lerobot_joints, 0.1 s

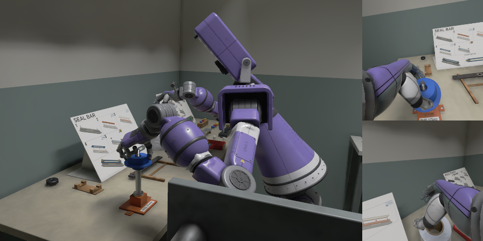R joints 68 56 -25 133 16 -98 106, 553 -302 259, 69 15 -71, 44 -86 25, 56, tips 15 12 124, 24 82 125, 6 83 125, -10 41 66. L joints 25 60 27 132 75 -81 42, 423 288 189, 4 -43 -90, -100 -8 0, 62, tips 16 -8 124, 24 -82 125, 6 -87 125, -10 -43 56. Torso joints 384. Base. Camera 58 1175 533, 23 -95 -22, -97 -24 2
{"right_j1.pos": 68.1, "right_j2.pos": 56.2, "right_j3.pos": -24.6, "right_j4.pos": 132.5, "right_j5.pos": 15.8, "right_j6.pos": -98.1, "right_j7.pos": 106.5, "right_grip.pos": 58, "right_thumb_x.pos": 14.7, "right_thumb_y.pos": 11.5, "right_thumb_z.pos": 123.9, "right_index_x.pos": 23.6, "right_index_y.pos": 81.6, "right_index_z.pos": 125.0, "right_middle_x.pos": 6.5, "right_middle_y.pos": 82.7, "right_middle_z.pos": 125.2, "right_ring_x.pos": -10.3, "right_ring_y.pos": 40.7, "right_ring_z.pos": 65.8, "left_j1.pos": 24.7, "left_j2.pos": 59.9, "left_j3.pos": 27.4, "left_j4.pos": 131.8, "left_j5.pos": 75.4, "left_j6.pos": -81.1, "left_j7.pos": 42.2, "left_grip.pos": 64, "left_thumb_x.pos": 16.2, "left_thumb_y.pos": -8.0, "left_thumb_z.pos": 124.5, "left_index_x.pos": 24.1, "left_index_y.pos": -82.4, "left_index_z.pos": 125.5, "left_middle_x.pos": 6.5, "left_middle_y.pos": -86.9, "left_middle_z.pos": 125.3, "left_ring_x.pos": -10.0, "left_ring_y.pos": -43.0, "left_ring_z.pos": 55.7, "t1.pos": 384.2, "forward.pos": 0.0, "left.pos": 0.0, "turn_left.pos": 0.0}

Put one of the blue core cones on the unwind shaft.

{"right_j1.pos": 68.1, "right_j2.pos": 56.2, "right_j3.pos": -24.7, "right_j4.pos": 132.5, "right_j5.pos": 15.7, "right_j6.pos": -98.1, "right_j7.pos": 106.5, "right_grip.pos": 58, "right_thumb_x.pos": 14.8, "right_thumb_y.pos": 11.5, "right_thumb_z.pos": 123.9, "right_index_x.pos": 23.6, "right_index_y.pos": 81.8, "right_index_z.pos": 125.0, "right_middle_x.pos": 6.5, "right_middle_y.pos": 82.5, "right_middle_z.pos": 125.2, "right_ring_x.pos": -10.3, "right_ring_y.pos": 40.7, "right_ring_z.pos": 65.9, "left_j1.pos": 20.9, "left_j2.pos": 56.2, "left_j3.pos": 26.4, "left_j4.pos": 131.8, "left_j5.pos": 71.2, "left_j6.pos": -78.6, "left_j7.pos": 39.2, "left_grip.pos": 49, "left_thumb_x.pos": 15.9, "left_thumb_y.pos": -32.0, "left_thumb_z.pos": 121.4, "left_index_x.pos": 22.8, "left_index_y.pos": -69.6, "left_index_z.pos": 124.3, "left_middle_x.pos": 6.3, "left_middle_y.pos": -74.7, "left_middle_z.pos": 123.3, "left_ring_x.pos": -9.9, "left_ring_y.pos": -42.2, "left_ring_z.pos": 56.4, "t1.pos": 384.2, "forward.pos": -0.2, "left.pos": -0.2, "turn_left.pos": 0.0}
